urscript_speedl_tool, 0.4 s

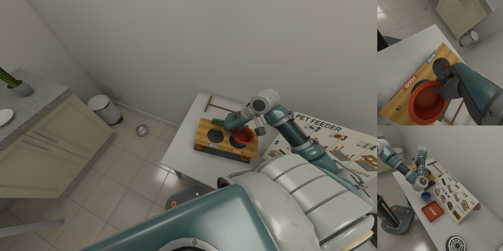R 222 549 278, 34 94 -5, -93 34 16, 0, tips 15 41 124, 24 54 125, 6 54 125, -10 43 56, -22 42 51. Base. Camera 725, 0 86 50, 100 0 0

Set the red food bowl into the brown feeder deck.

speedl(in_tool([0.002, 0.006, 0.012, 0.00, 0.00, 0.00]), a=5)
rq_move(255)
set_thumb([0.001, -0.010, 0.005])
set_index([0.001, 0.004, 0.003])
set_middle([0.001, 0.003, 0.002])
set_ring([0.000, 0.000, 0.000])
set_little([0.000, 0.000, 0.000])
set_base([0.000, 0.000, 0.000])
